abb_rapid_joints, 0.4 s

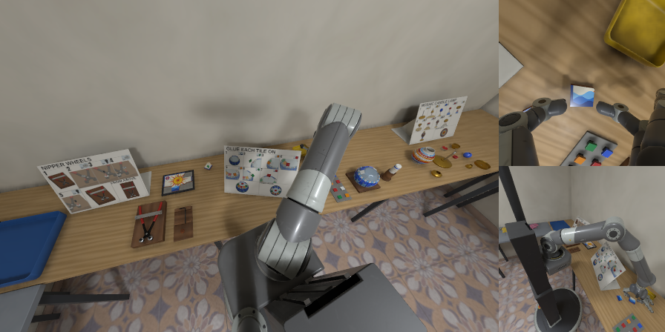R joints 55 61 3 81 -15 38 12, 452 -522 35, 5 -7 -100, 31 -95 8, 47, tips 0 -36 158, 30 124 157, 0 34 160, -30 125 157. Torso joints 860. Base. Head -25 53. Camera 8 124 922, 55 -26 -79, -42 -91 0
MoveAbsJ [55.2,61.1,3.2,81.4,-14.8,38.1,12.4], vmax, fine, tool0;
g_MoveTo 47.1;
Set_thumb [0.0,-36.4,158.1];
Set_index [30.3,124.4,157.2];
Set_middle [0.0,34.0,160.4];
Set_ring [-30.3,124.7,156.9];
Set_torso [860.4];
Set_base [0.0,0.0,0.0];
Set_head [-25.0,52.5];

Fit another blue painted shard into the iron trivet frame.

MoveAbsJ [54.7,66.4,2.9,73.4,-16.4,46.4,9.5], vmax, fine, tool0;
g_MoveTo 47.3;
Set_thumb [0.0,-36.0,158.2];
Set_middle [0.0,34.1,160.4];
Set_ring [-30.3,125.1,157.1];
Set_head [-24.9,52.5];
